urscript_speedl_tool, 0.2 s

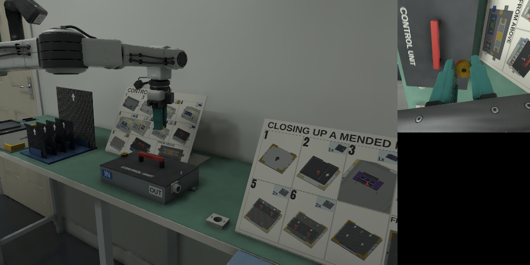R -128 267 978, -1 100 0, 30 0 95, 23. Base. Camera 452, 0 29 96, 100 -1 0

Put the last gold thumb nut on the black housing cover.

speedl(in_tool([-0.175, -0.148, 0.114, -0.03, -0.02, -0.45]), a=5)
rq_move(253)
set_base([0.000, 0.000, 0.00])
